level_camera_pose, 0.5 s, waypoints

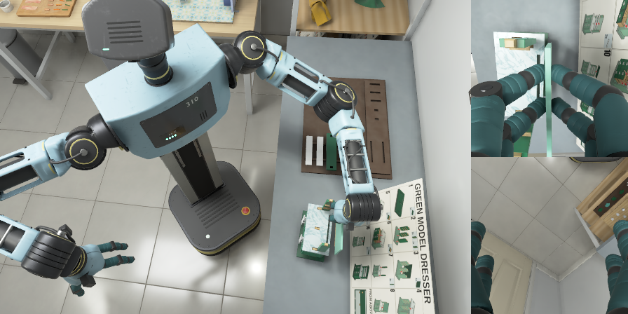R -378 823 97, 0 100 0, 83 0 55, 112, tips 19 -66 131, 19 66 131, -19 66 131, -19 -66 131. L 244 1024 268, 2 98 18, 98 2 -18, 0, tips 19 6 131, 19 -9 131, -19 -8 131, -19 7 131. Base. Camera 1261, -7 91 42, 100 7 0
R405706274500600500583500555112t500500500i500500500m500500500r500500500 L561756317502598518598502482000t500500500i500500500m500500500r500500500 B500500500

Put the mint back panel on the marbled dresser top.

R405706274500600500583500556112 L558757319502598518597502477000t500485493i500523488m500522488r500479489
